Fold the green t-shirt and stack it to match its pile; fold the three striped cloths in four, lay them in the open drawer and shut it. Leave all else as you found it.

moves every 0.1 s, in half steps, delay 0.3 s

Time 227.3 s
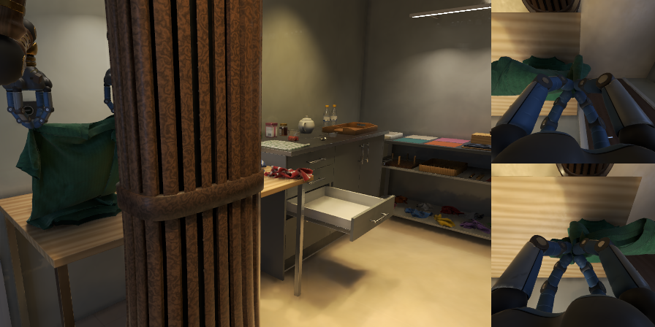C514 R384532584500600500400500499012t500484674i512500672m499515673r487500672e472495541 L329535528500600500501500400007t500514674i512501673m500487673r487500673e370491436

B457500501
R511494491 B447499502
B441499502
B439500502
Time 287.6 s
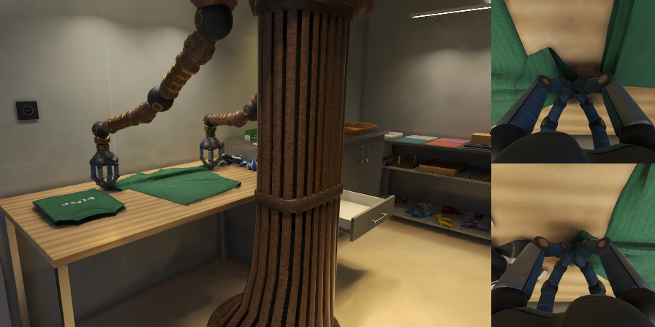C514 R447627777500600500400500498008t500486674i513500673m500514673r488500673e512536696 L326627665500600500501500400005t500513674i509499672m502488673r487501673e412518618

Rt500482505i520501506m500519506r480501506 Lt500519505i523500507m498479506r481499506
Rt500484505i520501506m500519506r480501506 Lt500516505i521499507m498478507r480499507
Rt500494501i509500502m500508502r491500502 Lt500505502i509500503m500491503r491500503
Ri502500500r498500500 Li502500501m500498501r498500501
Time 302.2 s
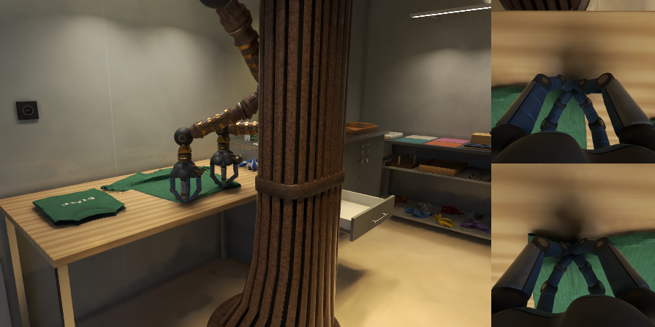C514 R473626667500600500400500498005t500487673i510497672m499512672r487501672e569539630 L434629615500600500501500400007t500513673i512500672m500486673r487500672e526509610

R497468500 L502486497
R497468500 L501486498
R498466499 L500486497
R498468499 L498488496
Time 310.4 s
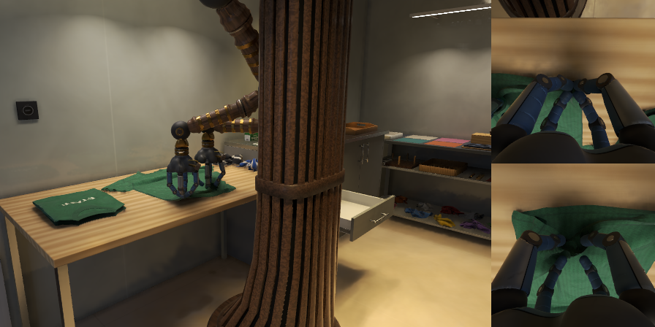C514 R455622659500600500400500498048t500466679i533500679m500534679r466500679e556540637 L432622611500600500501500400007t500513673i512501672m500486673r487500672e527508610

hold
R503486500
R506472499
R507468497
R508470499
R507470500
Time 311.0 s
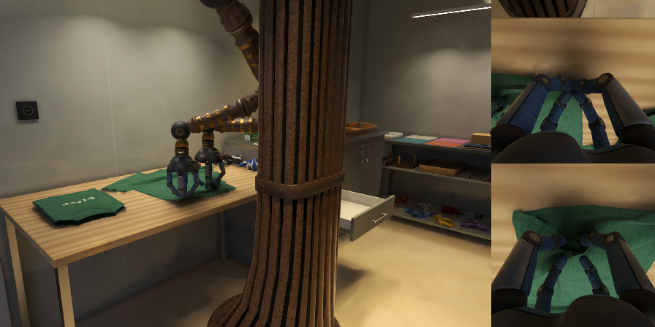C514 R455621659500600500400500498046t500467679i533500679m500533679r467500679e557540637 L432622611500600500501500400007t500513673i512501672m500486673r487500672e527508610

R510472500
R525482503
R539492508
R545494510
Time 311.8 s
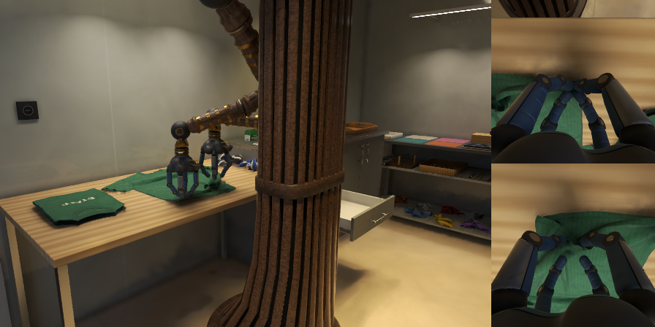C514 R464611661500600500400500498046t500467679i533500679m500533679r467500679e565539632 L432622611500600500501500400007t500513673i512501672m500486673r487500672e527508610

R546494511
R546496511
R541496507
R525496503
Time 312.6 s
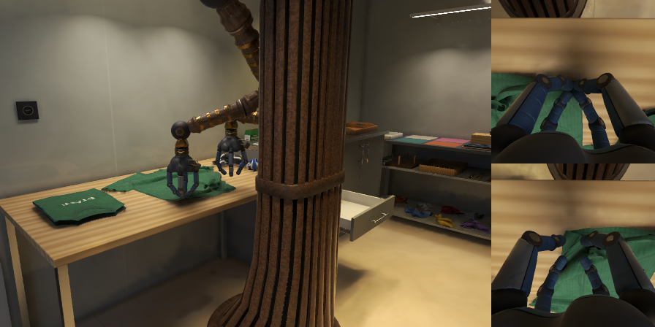C514 R483609666500600500400500498046t500467679i533500679m500533679r467500679e579537624 L432622611500600500501500400007t500513673i512501672m500486673r487500672e527508610

hold
hold
R501498496
hold
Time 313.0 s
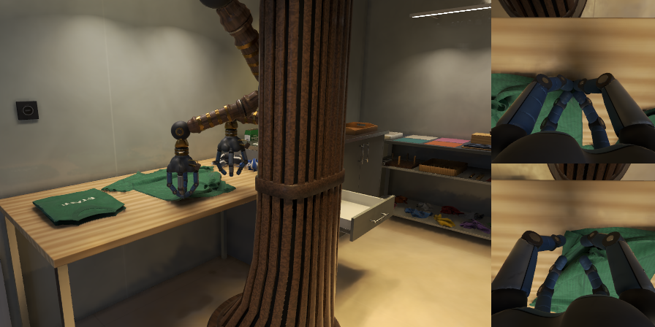C514 R483610666500600500400500498046t500467679i533500679m500533679r467500679e578537624 L432622611500600500501500400007t500513673i512501672m500486673r487500672e527508610

hold
R491512496t500501500
R480524493i499500500m500499500r501500500
R476526493
R476526493t500501500
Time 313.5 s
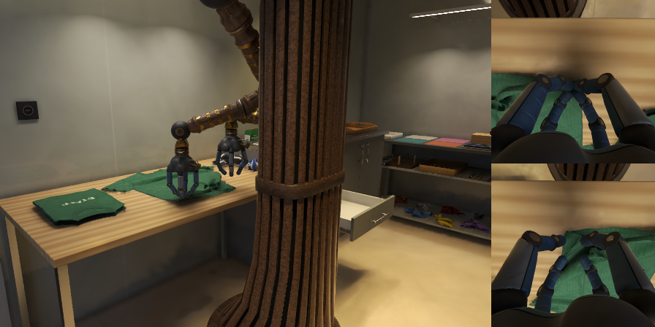C514 R483609665500600500400500498046t500467679i533500679m500533679r467500679e579537624 L432622611500600500501500400007t500513673i512501672m500486673r487500672e527508610

R479526492m500499500r501500500
R476526493t500501500i499500500
R477526491m500499500r501500500
R480524493
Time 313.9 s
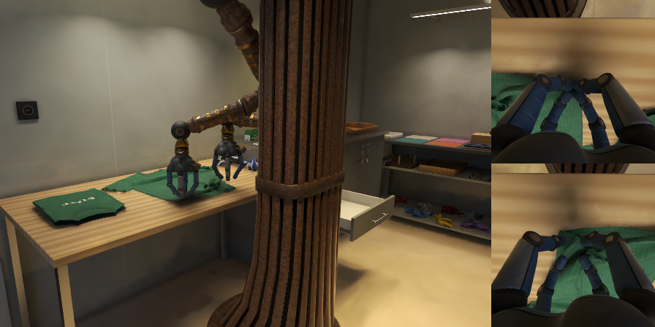C514 R478615664501600500400501498044t500468679i532500679m500532679r468500679e575538627 L432622611500600500501500400007t500513673i512501672m500486673r487500672e527508610

R488520496
R497518498
R500516497
R502514497
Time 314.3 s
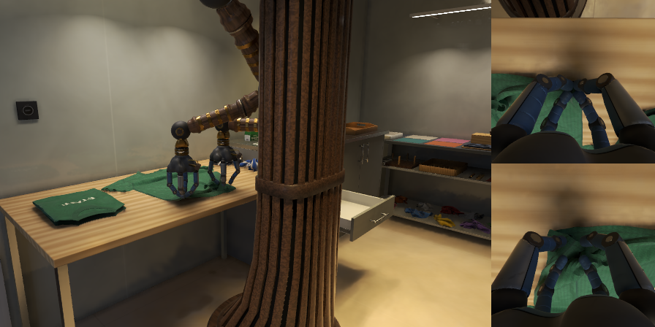C514 R473621663500600500400500498043t500469679i531500679m500531679r469500679e570539629 L432622611500600500501500400007t500513673i512501672m500486673r487500672e527508610

R501514498
R501516498
R501516498
R500514497
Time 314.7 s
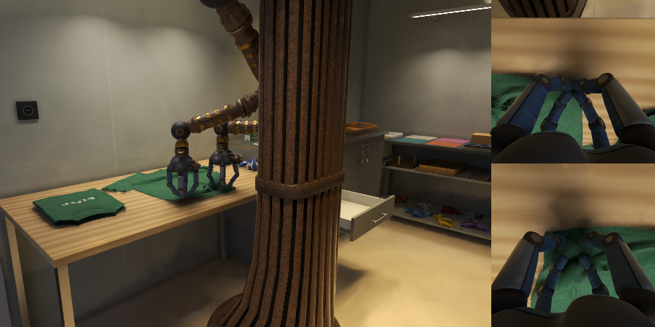C514 R473625663500600500400500498042t500469679i531500679m500531679r469500679e570539630 L432622611500600500501500400007t500513673i512501672m500486673r487500672e527508610

hold
R501502498
R501504498
hold
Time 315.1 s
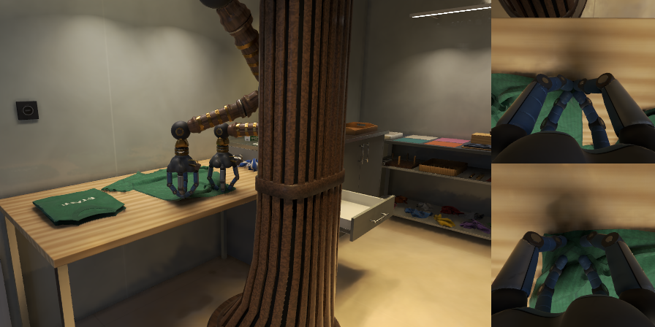C514 R472629663500600500400500499042t500469679i531500679m500530678r469500679e569539630 L432622611500600500501500400007t500513673i512501672m500486673r487500672e527508610

Rt500500499
R501504498m500501501
R501508498
R501510498m500502501r499501501
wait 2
Rt500504501i495500500m499497501r503501501
hold
Ri494500500m499497501r503501501
R503510495t500504500m499496500r504501500
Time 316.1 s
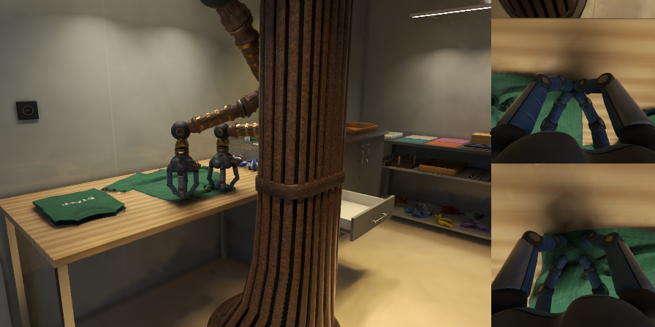C514 R472629663500600501400500499040t500469678i531500679m501529678r470499678e569539630 L432622611500600500501500400007t500513673i512501672m500486673r487500672e527508610

Rt500511495i483500492m499485493r515501493
Rt500521488i470500481m500471482r529501482
Rt500528481i459500469m500461471r540500471
Ri470500476m500470477r530500477
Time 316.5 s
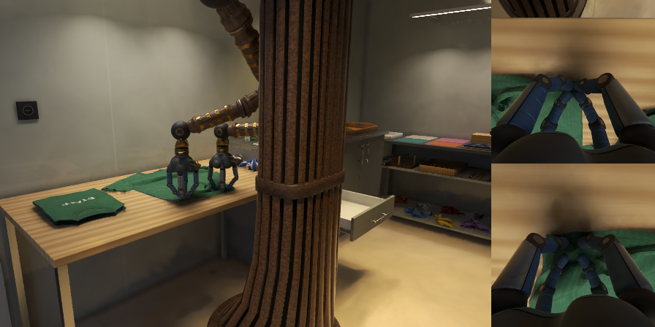C514 R472629663500600501400500499032t500474679i526500679m500526679r474499678e569539630 L432622611500600500501500400007t500513673i512501672m500486673r487500672e527508610

Rt500520487i471500478
hold
hold
Ri471500477r529500478
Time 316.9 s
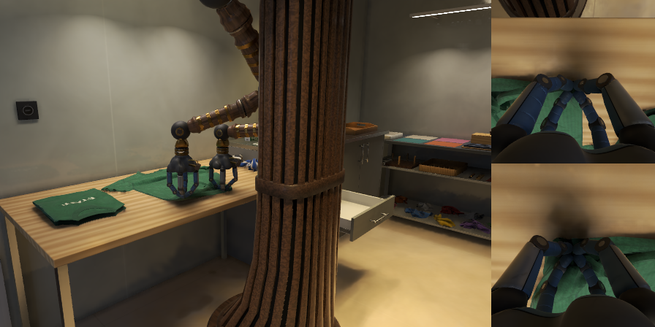C514 R473630663500600500400500498007t500485673i512500672m500512672r487500672e569539630 L432622611500600500501500400007t500513673i512501672m500486673r487500672e527508610

hold
Ri470500477
Rt500520486
Rr530500478
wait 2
R506490502m500470477r530500477 L500498497
R511480505
R513476509 L500498497
R513476509 L500498497
R514476508i470500476 L500496497
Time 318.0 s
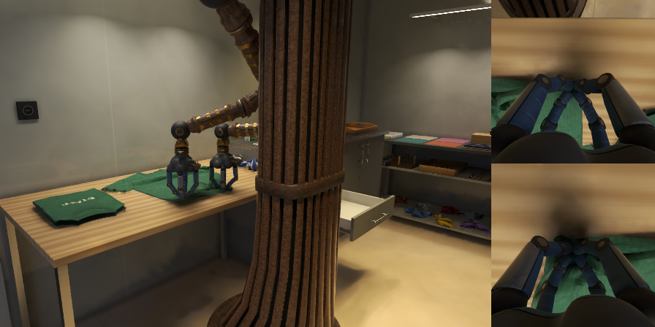C514 R473629663500600500400500498007t500486674i512500673m500512672r487500673e569539630 L432622611500600500501500400007t500513673i512501672m500486673r487500672e527508610

R513474506 L498496496
R513476506
R513476506i473499478
R511476508 L500498497
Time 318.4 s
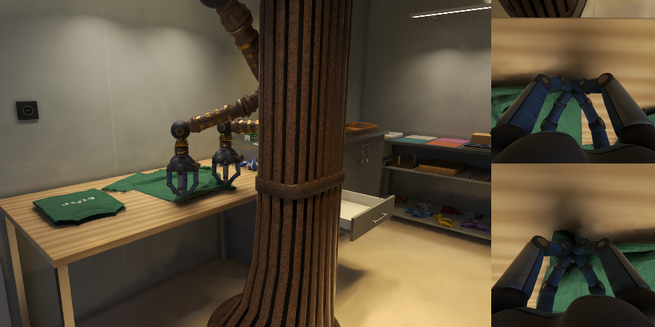C514 R476623666500600500400500498006t500486673i511501672m501512672r487500672e572538628 L432621611500600500501500400007t500513673i512501672m500486673r487500672e527508610

R514476508
R514476508 L500498497
R513478509 L500496497
R516486512
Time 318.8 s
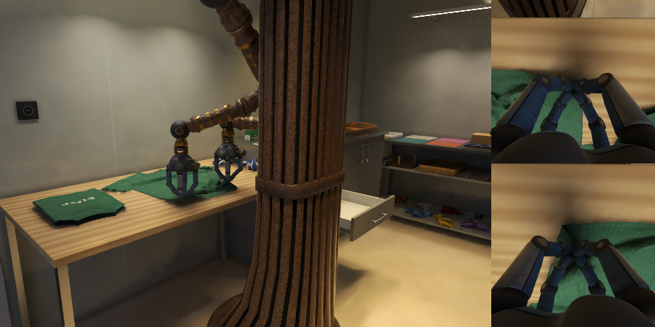C514 R479618668500600500400500498006t500486673i509501671m501511672r487500672e574538627 L432621611500600500501500400007t500513673i512501672m500486673r487500672e527508610

R521496512 L500500497
R523502516 L501500496
R523502516
R523502516 L500500497
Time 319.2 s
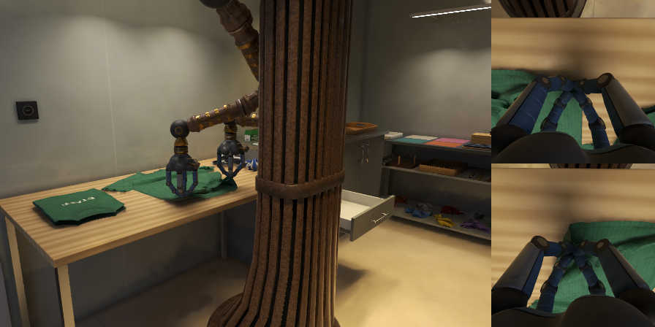C514 R482615670500600500400500498006t500486673i509501671m501511672r487500672e576538626 L431621611500600500501500400007t500513673i512501672m500486673r487500672e527508610

R522502513
R522500513 L498498496
R523500516
R523502516
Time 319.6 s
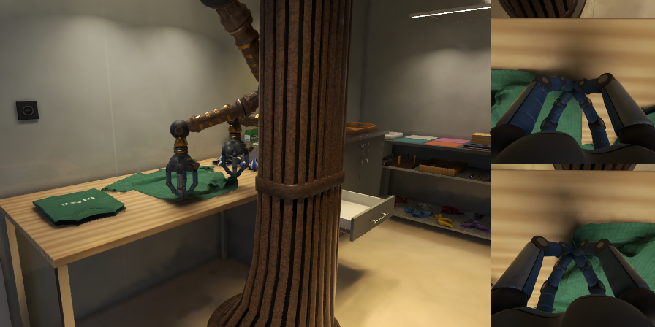C514 R488615675500600500400500498006t500486673i509501671m501511672r487500672e578537625 L431621610500600500501500400007t500513673i512501672m500486673r487500672e527508610

R524502515 L500500497
R523500516
R523500516
R523500516 L498500496
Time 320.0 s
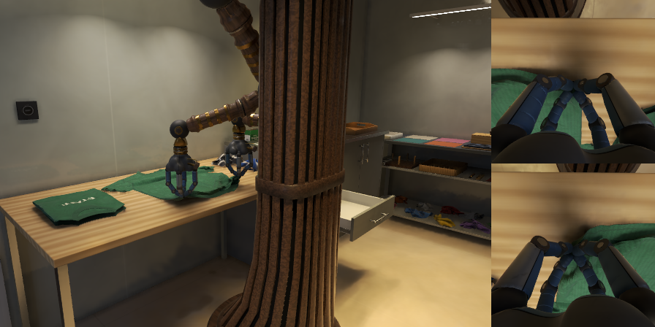C514 R493616679500600500400500498006t500486673i509501671m501511672r487500672e580537623 L431621610500600500501500400007t500513673i512501672m500486673r487500672e526509610

R523502516
R522502513
R522502513
R523500516
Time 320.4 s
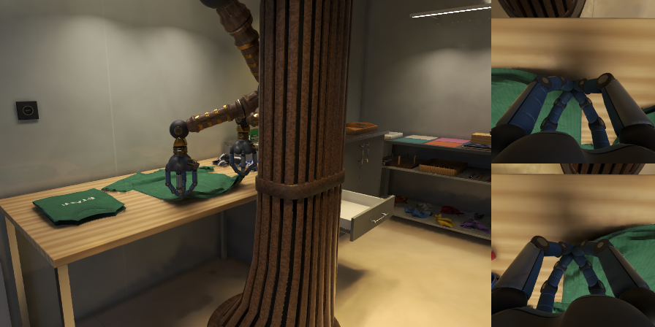C514 R497616682500600500400500499006t500486673i509501671m501511672r487500672e582536622 L431621610500600500501500400007t500513673i512501672m500486673r487500672e526509610

R523500516 L499498494
R523500516
R522500513
R513500506 L500500497
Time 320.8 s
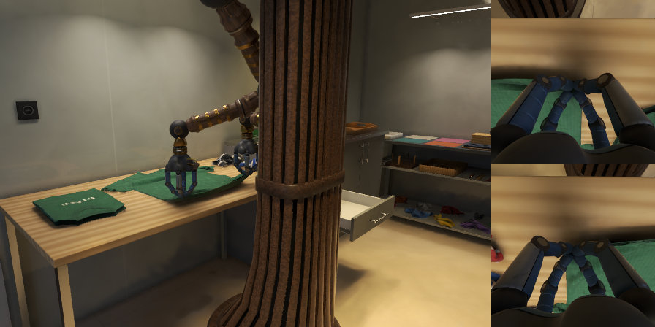C514 R503617687500600500400500498006t500486673i509501671m501511672r487500672e583536622 L431621610500600500501500400007t500513673i512501672m500486673r487500672e526509610

R504500501
hold
hold
hold
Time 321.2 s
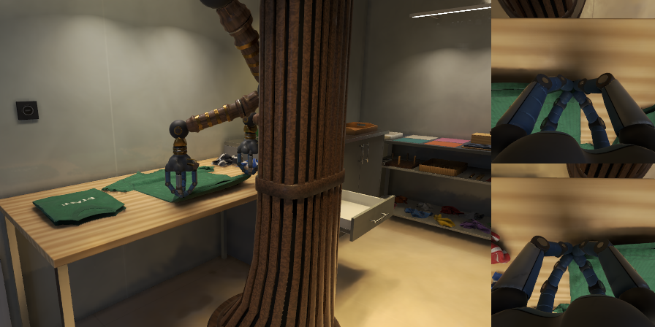C514 R506617690500600500400500498006t500486673i509501671m501511672r487500672e584535621 L431621610500600500501500400007t500513673i512501673m500486673r487500672e526509610

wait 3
R500506493 L499504494
R499512487 L500506490
R500514486 L501508488
R500514486 L500508490
R500516486 L500508490
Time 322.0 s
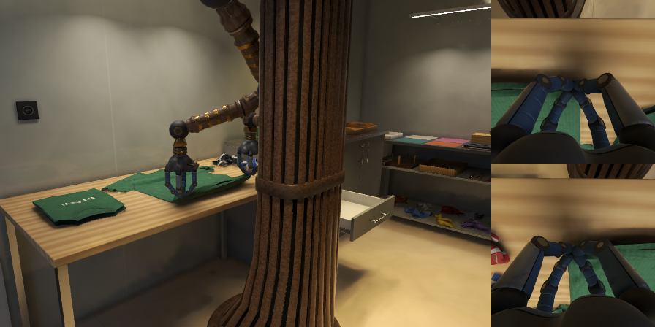C514 R506618689500600500400500498006t500486673i509501671m501511672r487500672e584535621 L431621609500600500501500400007t500513673i512501673m500486673r487500672e526509610

R502516487 L500508490
R500516486 L500508490
R499514487 L500506490
R501506491 L500504493
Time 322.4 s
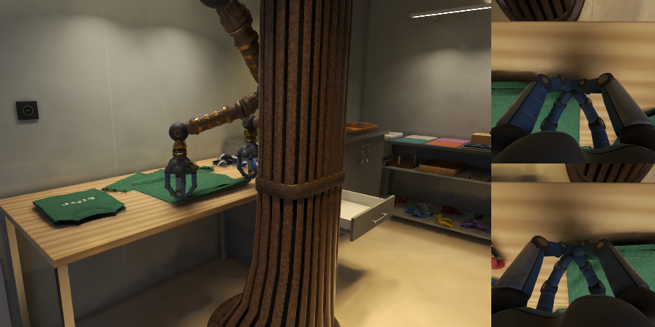C514 R506622686500600500400500498006t500486673i509501671m501511672r487500672e585535620 L431623607500600500501500400007t500513673i512501673m500486673r487500672e525510609

R501500496
hold
hold
hold
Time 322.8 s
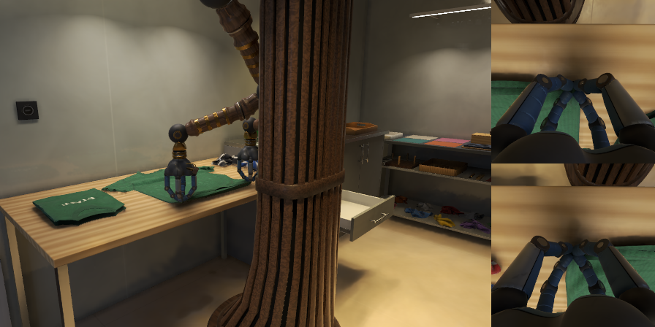C514 R507624684500600500400500498006t500486673i509501671m501511672r487500672e586535620 L431624606500600500501500400007t500513673i512501672m500486673r487500672e525511608

hold
hold
R500498500
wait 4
B491500500
B475500500
B462500499
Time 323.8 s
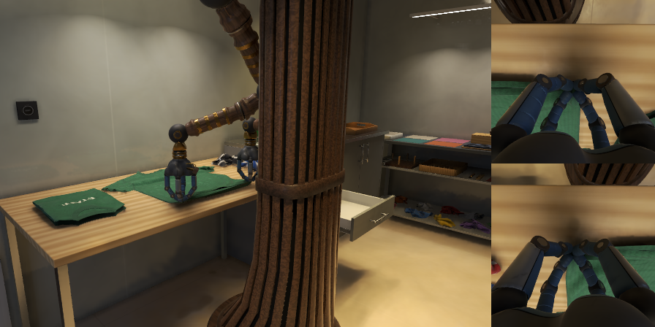C514 R506624684500600500400500498006t500486673i509501671m501511672r487500672e586535620 L431624606500600500501500400007t500513673i512501673m500486673r487500672e525511608

B457500499
R506496492 B460500499
L498500499 B473500500
hold
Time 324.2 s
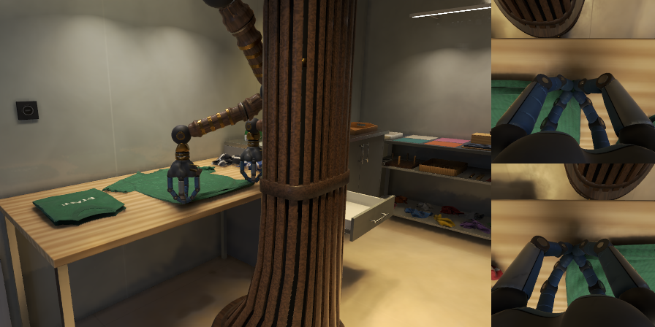C514 R513625679501600499400501499006t500486673i509501671m501511672r487500672e593535613 L437625600501600499501499400007t500513673i512501673m500486673r487500672e532511602

hold
hold
hold
hold
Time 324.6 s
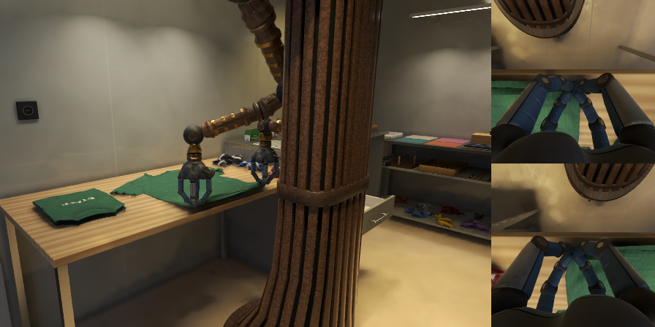C514 R524624668499600501400499499006t500486673i509501671m501511672r487500672e601535604 L448623590499600501501501400007t500513673i512501673m500486673r487500672e541511593

hold
hold
hold
hold
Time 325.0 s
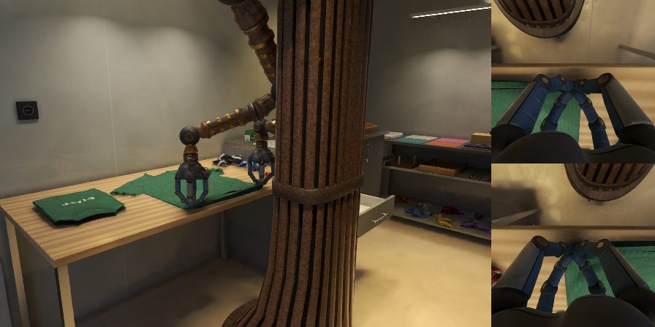C514 R521625671500600500400500499006t500486673i509501671m501511672r487500672e601535605 L445625593500600500501500400007t500513673i512501673m500486673r487500672e540511594

hold
hold
R503504492 L502504494e497496508
R505510489 L505510489e494492515
